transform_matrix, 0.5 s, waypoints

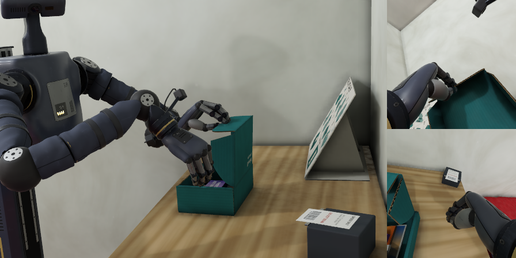R 612 -217 141, 15 31 -94, 90 -44 0, 0, tips 15 41 124, 21 51 126, 4 49 125, -13 51 122, -27 53 109. L 610 0 225, 95 -10 -28, -28 3 -96, 0, tips 15 -39 124, 21 -51 126, 5 -52 124, -12 -51 122, -27 -49 109. Base. Camera 943 -1356 510, -29 93 -21, 96 28 -6
right matrix: 0.410 0.899 0.151 0.612 0.844 -0.437 0.310 -0.217 0.345 0.000 -0.939 0.141; gripper: 0.000; thumb: 0.015 0.041 0.124; index: 0.021 0.051 0.126; middle: 0.004 0.049 0.125; ring: -0.013 0.051 0.122; little: -0.027 0.053 0.109
left matrix: -0.102 -0.279 0.955 0.610 -0.995 0.032 -0.097 0.000 -0.003 -0.960 -0.281 0.225; gripper: 0.000; thumb: 0.015 -0.039 0.124; index: 0.021 -0.051 0.126; middle: 0.005 -0.052 0.124; ring: -0.012 -0.051 0.122; little: -0.027 -0.049 0.109
base: 0.000 0.000 0.000

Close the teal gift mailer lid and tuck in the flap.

right matrix: 0.411 0.899 0.150 0.613 0.844 -0.437 0.310 -0.217 0.344 -0.001 -0.939 0.141; thumb: 0.016 0.044 0.123; index: 0.021 0.048 0.125; middle: 0.004 0.049 0.124; little: -0.027 0.054 0.109
left matrix: -0.101 -0.237 0.966 0.612 -0.995 0.028 -0.097 0.001 -0.004 -0.971 -0.239 0.210; thumb: 0.021 -0.079 0.100; index: 0.019 -0.028 0.114; middle: 0.005 -0.042 0.119; ring: -0.012 -0.045 0.120; little: -0.027 -0.048 0.108
